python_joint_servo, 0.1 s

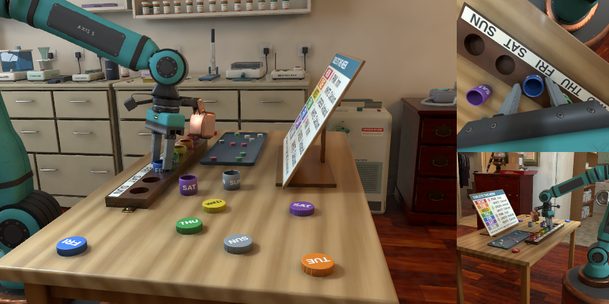R joints 8 -16 132 -6 72 -36, 421 -75 805, -15 -8 -99, -50 86 0, 50. Camera 489 -1068 1091, 9 96 -26, 99 -10 -3
arm.servo_j([0.142, -0.276, 2.298, -0.110, 1.255, -0.627])
arm.gripper.move(0.050)

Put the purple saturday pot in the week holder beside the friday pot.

arm.servo_j([0.172, -0.290, 2.241, -0.101, 1.308, -0.644])
